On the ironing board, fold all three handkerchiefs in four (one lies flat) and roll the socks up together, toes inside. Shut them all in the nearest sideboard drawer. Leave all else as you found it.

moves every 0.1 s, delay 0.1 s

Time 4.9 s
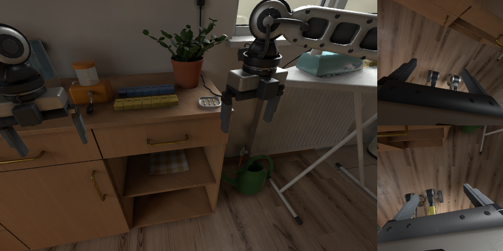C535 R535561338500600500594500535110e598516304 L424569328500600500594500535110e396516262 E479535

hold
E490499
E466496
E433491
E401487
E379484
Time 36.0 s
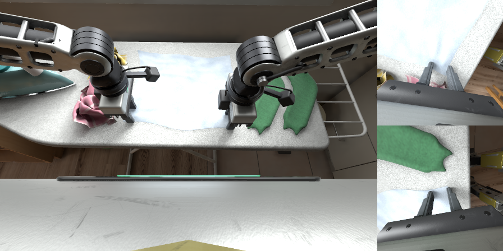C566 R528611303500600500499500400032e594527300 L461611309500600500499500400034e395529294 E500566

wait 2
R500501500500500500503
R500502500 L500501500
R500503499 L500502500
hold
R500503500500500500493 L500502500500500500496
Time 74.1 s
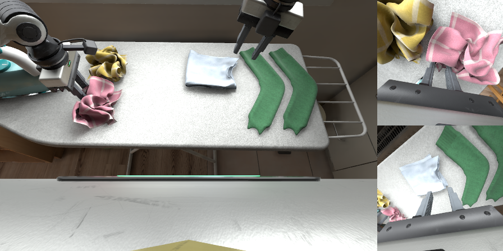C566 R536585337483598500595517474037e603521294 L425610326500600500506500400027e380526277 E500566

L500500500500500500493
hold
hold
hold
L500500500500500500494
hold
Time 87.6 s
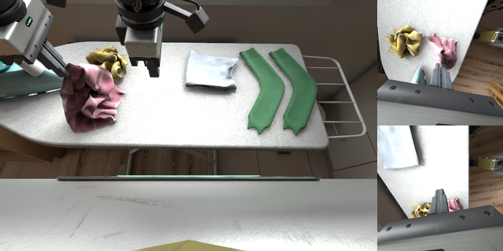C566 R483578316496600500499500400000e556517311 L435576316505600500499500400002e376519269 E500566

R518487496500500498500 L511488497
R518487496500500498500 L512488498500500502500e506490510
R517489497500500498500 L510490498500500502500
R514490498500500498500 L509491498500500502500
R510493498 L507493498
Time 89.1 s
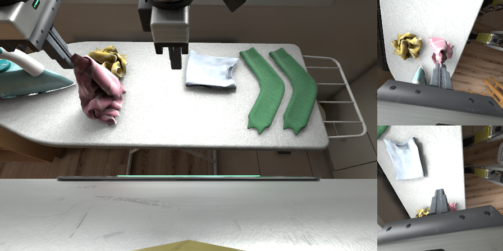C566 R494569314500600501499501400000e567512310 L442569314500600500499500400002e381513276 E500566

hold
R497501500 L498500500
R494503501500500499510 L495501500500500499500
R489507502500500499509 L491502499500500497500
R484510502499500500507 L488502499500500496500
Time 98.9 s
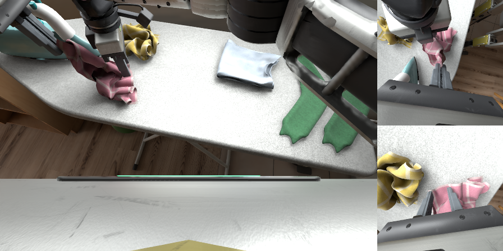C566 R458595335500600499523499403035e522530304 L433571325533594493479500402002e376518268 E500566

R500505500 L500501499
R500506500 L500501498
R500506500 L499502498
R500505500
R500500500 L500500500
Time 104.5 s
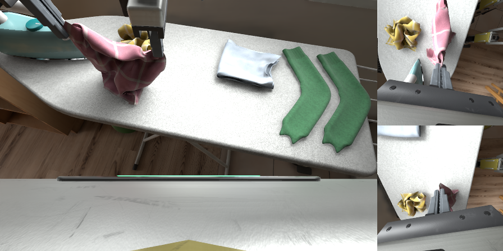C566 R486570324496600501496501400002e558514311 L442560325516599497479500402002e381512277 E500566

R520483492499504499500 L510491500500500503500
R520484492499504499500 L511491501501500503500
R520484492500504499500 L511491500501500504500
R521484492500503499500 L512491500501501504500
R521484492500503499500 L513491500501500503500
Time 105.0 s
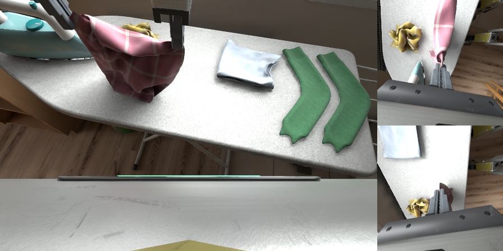C566 R497561319497600501489500401002e568509309 L448555325509600498479500402002e386508282 E500566

R521484492499504499500 L513491500500500503500e511488509
R521484492499504499500 L513491499500500504500
R521484493499504498500 L514491499501500504500
R519486493 L513492499501500503500
R515488494500503499500 L511493500501500502500
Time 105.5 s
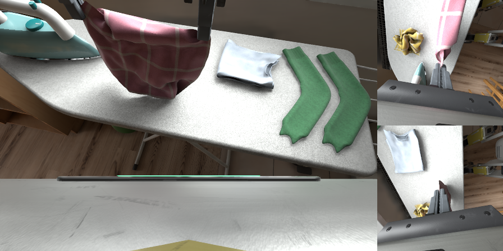C566 R508552315499600500482500402002e579504305 L455550325502600499479500402002e392502287 E500566

R511492496 L508495500500500502500
R507495498 L505497500
hold
R501499500
L500500500
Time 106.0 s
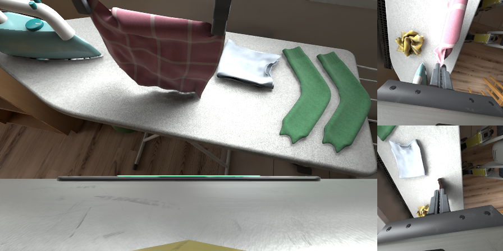C566 R512549313500600500480500402002e583503303 L458548325500600500479500402002e395500290 E500566

R500500500500501500500
hold
hold
hold
hold
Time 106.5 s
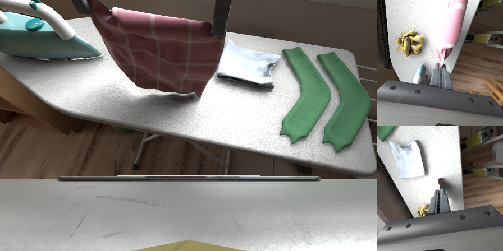C566 R512549313500600500479500402002e583503303 L458548325500600500479500402002e395500290 E500566

hold
hold
hold
hold
hold
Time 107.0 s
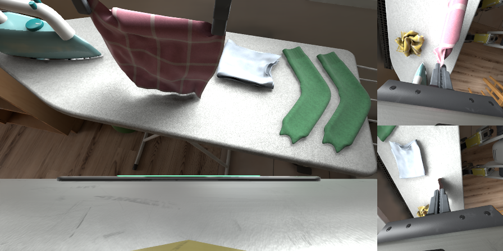C566 R512549313500600500479500402002e583503303 L458548325500600500479500402002e395500290 E500566

hold
hold
hold
hold
hold
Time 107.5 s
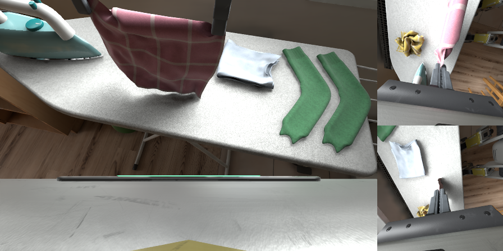C566 R512549313500600500479500402002e583503303 L458548325500600500479500402002e395500290 E500566

hold
hold
hold
hold
hold
R499500500 L499500500 B500500498
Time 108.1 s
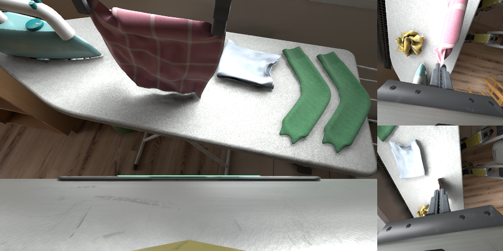C566 R512549313500600500479500402002e583503303 L458548325500600500479500402002e395500290 E500566

R498500500500499500500 L498500499 B500500495
R497500500 L497500498500499500500 B500500491
R497500500500499500500 L496499498 B500500488
R495500501500498500500 L494500498500498500500 B500500485
R493500501500498500500 L492500497500498500500 B500500483
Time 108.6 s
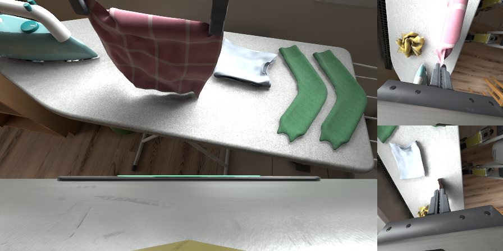C566 R511549313500600500480500402002e582502303 L457548324500600500480500402002e394500289 E500566

R492500501500498500500 L491500496500498501500 B500500481
R491500501500497500500 L490500495500497501500 B500500479
R490500501500496500500 L488500494500496500500 B500500478
R488500501500496500500 L487500493500496500500 B500500478
R487500500500496500500 L487500493500496500500 B500500478
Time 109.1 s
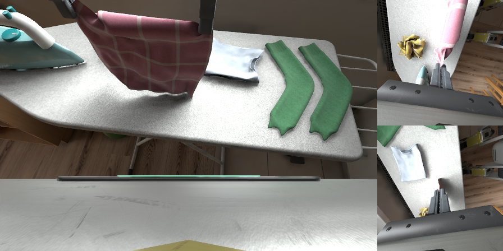C566 R507549314500600500486500401002e578502305 L452548322500600500485500401002e390501285 E500566

R487500500500496500500 L487500493500496500500 B500500479
R488500500500496500500 L487500493500496500500 B500500481
R488500500500497500500 L487500493500496500500 B500500483
R489500500500497500500 L488500492500497500500 B500500485
R490500500500497500500 L489500493499497500500 B500500488
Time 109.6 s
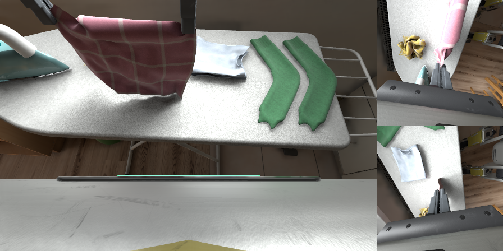C566 R500549314500600500493500400002e571502307 L445548318500600500493500400002e385504279 E500566

R491500500500497500500 L491500494499497500500 B500500492
R493500499500497500500 L493500496500498500500e495499492 B500500495
R494500500 L494500496500498500500
R496500500500499501500 L496500497
R497501500500499500500 L497500498500499500500
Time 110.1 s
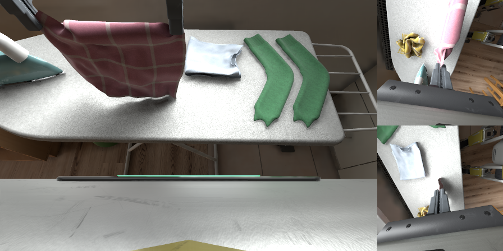C566 R495549314500600500498500400002e567502308 L440549315500600500498500400002e382505275 E500566

R498500500 L498500499
hold
hold
L500500500
hold
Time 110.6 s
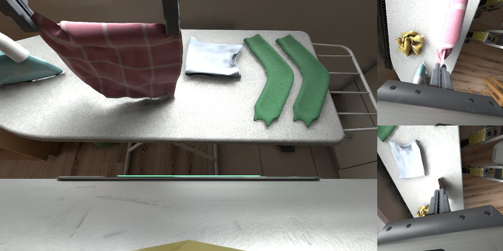C566 R494550314500600500499500400002e566502308 L439549315500600500499500400002e381505274 E500566

hold
hold
R502498501 L502499501
R504496501 L504497501
R509493502 L508494502
R513490503 L512492504
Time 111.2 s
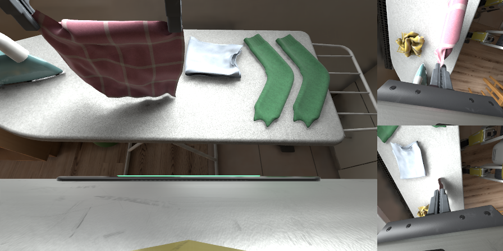C566 R496548314500600500499500400002e567502308 L441548315500600500499500400002e382505274 E500566

R516488505 L516491505
R518488506 L518491505
R519491506 L518493505
R520495506 L519496506
R522498506 L521499506
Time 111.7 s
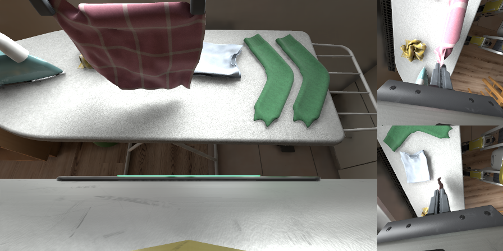C566 R505543317500600500499500400002e574501305 L449544318500600500499500400002e387501281 E500566

R523500507 L523500507
R525500508 L525500507e518491515
R527500508 L526500507e520490515
R528500508 L527500507
R527500508 L527500507
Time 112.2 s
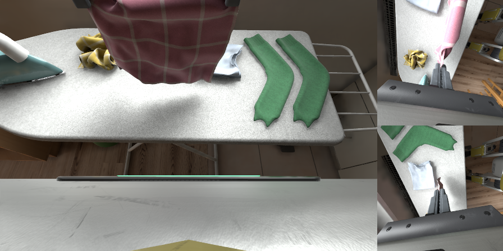C566 R518543321500600500499500400002e585503302 L462543321500600500499500400002e397496289 E500566

R526500508 L525500507
R524500507 L523500506
R521500506 L520500505
R517500505 L517500504
R512501503 L512501502
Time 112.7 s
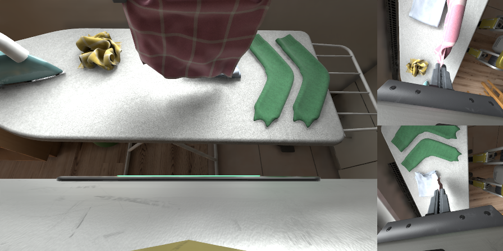C566 R531543324500600500499500400002e595505297 L475543324500600500499500400002e408494296 E500566

R507503501 L508503500
R504512498 L504512498
R503521496 L502520495e499504501
R502522493 L501522492
R501518489 L501518489
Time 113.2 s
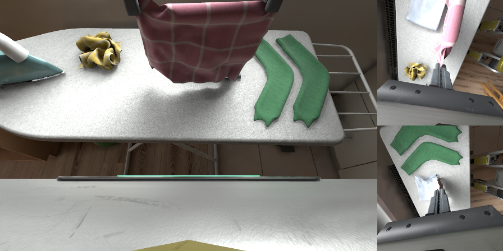C566 R534549324500600500499500400002e599508296 L478549323500600500499500400002e410495299 E500566

R500514485e508502495 L500515485
R500512481 L499513481
R500510479 L499512479
R500510478 L500512479
R500511480 L500512480
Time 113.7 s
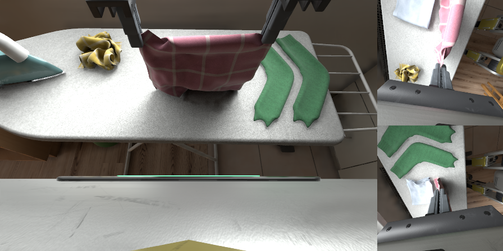C566 R534556314500600500499500400002e602511294 L478557314500600500499500400002e408498298 E500566

R500512481 L500513481
R500513482 L500513482
R500514483 L500513482
R500513484 L500512484e500500500
R500511486 L500511486
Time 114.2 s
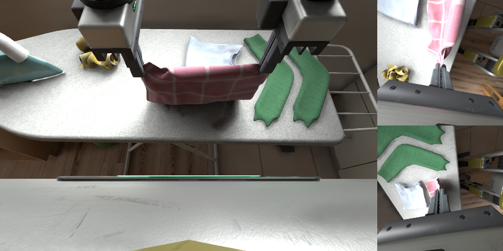C566 R534563304500600500499500400002e605513292 L478564304500600500499500400002e407500298 E500566

R500508491 L500508490
R500505495 L500505494
R500502497
hold
L500500500
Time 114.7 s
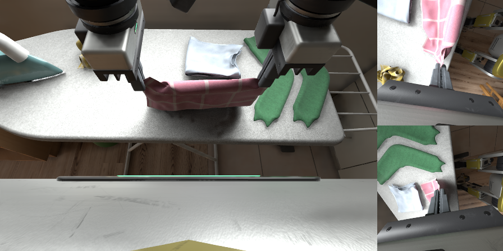C566 R534566301500600500499500400002e605515291 L478567300500600500499500400002e407500298 E500566

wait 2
R500501499 L500501498
R500503497 L500503495
R500507493499500500500 L500506492499500500500
R499509490 L500508489
R499511490498500500500 L499510487498500500500
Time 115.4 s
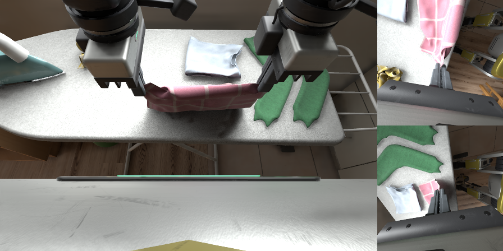C566 R534568299500600499499499400002e606516291 L478569298500600499499499400002e407500299 E500566

R499512491 L499512487498500500500
R499513492498500500500 L499512489498499500500
R499512493498500500500 L500511491498500500500
R499512495498500500500 L500511493498500500500
R499512497498500500500 L499511495497500500500
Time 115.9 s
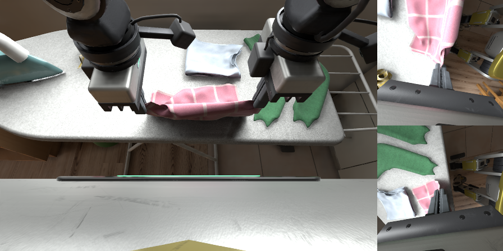C566 R533574295500600496499496400002e605519292 L478574292500600496499496400002e408503300 E500566

R499511499497500500500 L499511497497500500500
R499511501496500501500 L500511500496500500500
R499510504495500501500 L500510503495500500500
R500510507493500500500 L499510506493500500500
R499510510492500500500 L499510509492500500500
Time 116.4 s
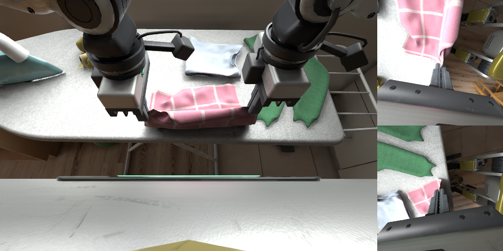C566 R533580295499599488499488401002e605523293 L477581291500599488499488401002e408508302 E500566

R499510513492500500500 L499510510492500500500e501507502
R499509514493500500500e494503505 L500510511493500500500
R499509514493500500500 L500509512493500500500
R499509513492500500500 L500509511491500500500
R500510512490500500500 L500509511491500500500
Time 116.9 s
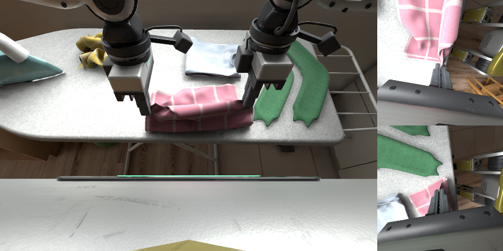C566 R532585302499596474499474404002e602526295 L477586297500596474499474404002e408513303 E500566

R499510512490500500500 L500509511491500500500
R499509511491500500500 L500509511490500500500
R500508510492500500500 L500508510491500500500
R500507509492500500500 L500506509493500500500
R500505506494500500500 L500504506495500500500
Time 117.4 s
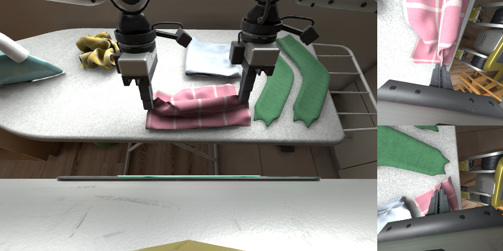C566 R532590308499590457499457410002e597530298 L477591303500590457499457410002e411519305 E500566

R500503504497500500500 L500503504497500500500
hold
hold
R500500500 L500500500
L500500501
L500500501499500500500
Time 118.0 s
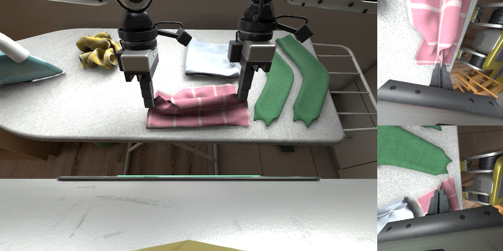C566 R532591309499589454499454411002e595532300 L477592304500589454499454411002e413521306 E500566

L500500500
hold
hold
R500500501499500500500 L500501501
R500501502498500500500 L500501502499500500500
R499503504498500500500 L500502504498500500500
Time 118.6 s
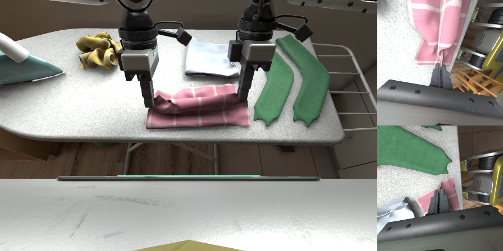C566 R532591310499588453499453412002e595532300 L477592305500588453499453412002e413522306 E500566

R499504506497500499500 L500503505497500500500
R499504507497500499500 L500504506497500500500
R499504507497500500500 L499504506497500500500
R499504507497500500500 L499504506497500500500
R499504506497500500500 L500504505497500500500
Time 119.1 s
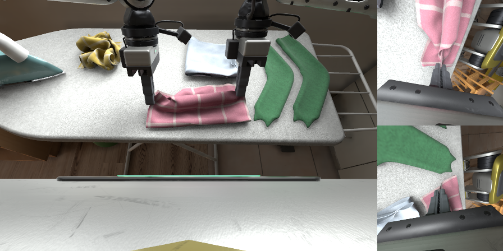C566 R532593313499585448499448415002e591534301 L477594308500586448499448414002e415524307 E500566

R499503505497500500500 L500503504
R500502503 L500501503499500500500
hold
L500500500
hold
hold
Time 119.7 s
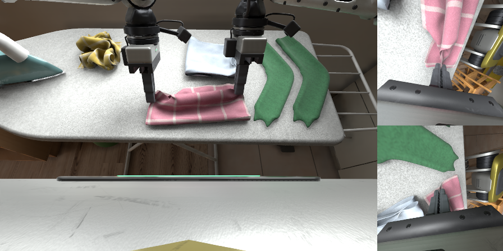C566 R532595315500584445499445416002e589535303 L477595309500584446499446416002e416526308 E500566

R500500500500500500510 L500500500500500500510
R500500500500500500504 L500500500500500500504
hold
hold
R500500500500500500508 L500500500500500500508
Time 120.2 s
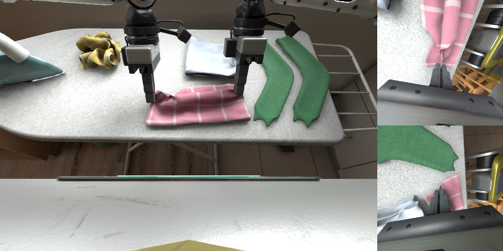C566 R532595315499584445499445416002e589535303 L477595309500584446499446416003e416526308 E500566

hold
hold
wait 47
R500500501500500500510 L500500500500500500510
R500499501
R500499501500500500509 L500499501500500500518
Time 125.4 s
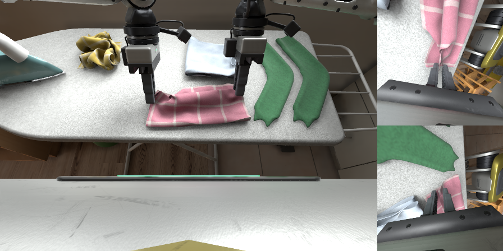C566 R532595315499584445499445416020e589535303 L477595309500584446499446416012e416526308 E500566

R500498501 L500498501
R500497501500500500505 L500497502500500500505
R500494502503500500500 L499494503503500500500
R501491504507500500503 L498490504506500500500
R503485505510500500500 L496485505509500501500e492481496
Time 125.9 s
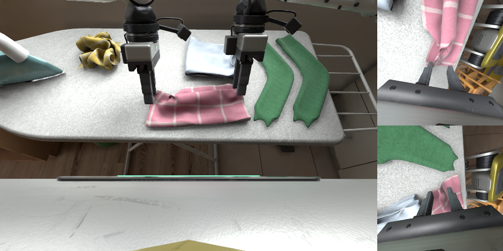C566 R532593315500585447499447415034e589534302 L477593310500585447499447415035e416525307 E500566

R505480505511499500500 L494481506510499501500
R507481503510495501500 L493481504510495502500
R508484501509492502500 L493484501509491502503
R509485500509491503500 L493486500509489503500
R511485499509491503500 L493487500509489503500
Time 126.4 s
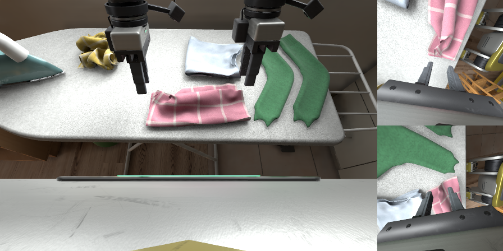C566 R535584317501593463505463407037e595527300 L474584312500593463507463407038e410515304 E500566

R513486499509492502500 L493488499509489503500
R514488498508492502500 L492488498508489503500
R515488497508491502500e517490486 L492489498508489503500
R516489497509491502500 L492490498509489503500
R515491497508492502500 L492492497508490503500
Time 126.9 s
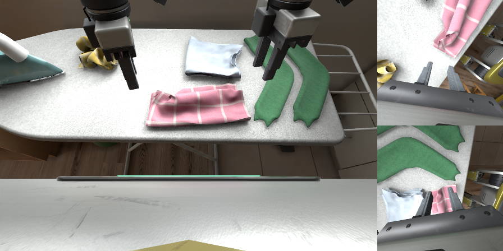C566 R541577316501598478520478405037e604522293 L471578312501597478526478406038e403508299 E500566

R514493496507493502500 L493494497507492502500
R510495497505495501500 L495497498505494502500
R507497498502497501500 L497498498
R503499500501499500500 L498499500501499500500
R501500500
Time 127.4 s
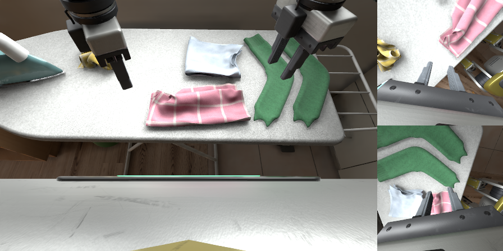C566 R548573315500600491533491406037e612521286 L467575310500600490541491409038e400505295 E500566

hold
hold
R499501499500501500500 L502501500500501500500
R496503499500502500500 L503502500500502500500
R493506499501503500500 L506504501501505500500
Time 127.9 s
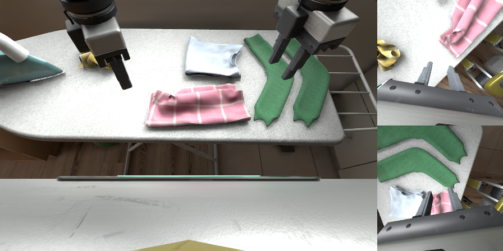C566 R548573314500600492532492406037e612521286 L467575310500600491540492409038e399505295 E500566

R491508499501505500497 L509506502502507500500e510498507
R489510499502506500500 L511508502502509500500
R488511499502507500500 L512510502502510500500
R487512498502507500500 L512511501502510499500
R488512499502507500500 L511511502503510499500
